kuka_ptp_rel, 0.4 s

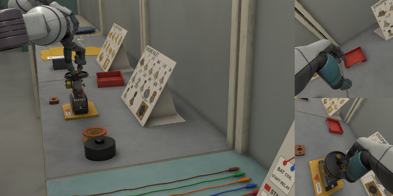R joints 146 59 -110 132 -100 51 -144, 591 -108 203, -1 1 -100, 74 67 0, 10, tips 23 37 153, 24 80 155, 9 56 80. L joints 93 74 -33 127 74 -94 44, 608 360 314, 0 0 -100, -100 0 0, 70, tips 21 -13 153, 34 -103 155, 9 -103 154. Torso joints 383. Base. Camera 382 -1827 628, 28 91 -31, 95 -31 -3

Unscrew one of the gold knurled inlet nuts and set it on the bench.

R: PTP_REL {A1 0.27, A2 -6.40, A3 3.22, A4 4.02, A5 -11.31, A6 22.02, A7 42.21}
R: SET_middle({middle_x 0.0, middle_y -0.9, middle_z 5.1})
L: PTP_REL {A1 -0.09, A2 -0.01, A3 -0.06, A4 -0.06, A5 -0.06, A6 0.08, A7 -0.04}
L: GRIP(70.5)
